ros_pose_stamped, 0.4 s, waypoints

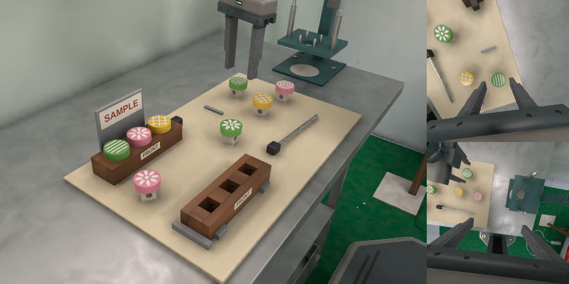R 436 71 244, 0 0 -100, 0 -100 0, 128. L 589 232 83, 0 1 -100, 98 -20 0, 62. Base. Camera 158 953 464, 46 -67 -58, -81 -59 4
right_pose: {position: {x: 0.4363, y: 0.0713, z: 0.2444}, orientation: {x: 1.000, y: 0.000, z: -0.001, w: 0.001}}
right_gripper: {position: 0.1280}
left_pose: {position: {x: 0.5886, y: 0.2323, z: 0.0833}, orientation: {x: -0.774, y: -0.633, z: -0.001, w: 0.003}}
left_gripper: {position: 0.0620}
base: {forward: 0.0000, left: 0.0000, turn_left: 0.000}

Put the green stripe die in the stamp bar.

right_pose: {position: {x: 0.4365, y: 0.0709, z: 0.2443}, orientation: {x: 1.000, y: 0.000, z: -0.001, w: 0.000}}
left_pose: {position: {x: 0.5907, y: 0.2327, z: 0.0615}, orientation: {x: -0.776, y: -0.630, z: 0.000, w: 0.004}}
left_gripper: {position: 0.0560}
base: {forward: 0.0000, left: -0.0005, turn_left: 0.000}
